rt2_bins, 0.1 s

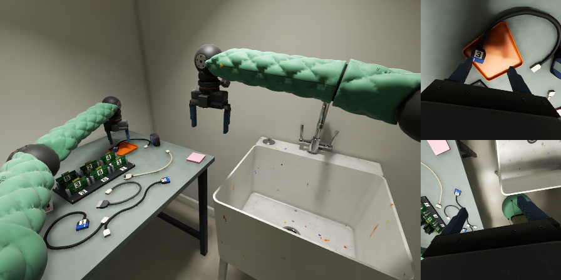R 695 335 300, 0 0 -100, 0 -100 0, 110. L 784 944 60, -1 0 -100, 66 -75 0, 78. Head 27 26. Camera 145 52 557, 80 41 -45, 45 -89 0

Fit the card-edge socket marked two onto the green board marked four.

0 128 128 128 128 128 128 0 126 125 141 128 126 125 120 128 128
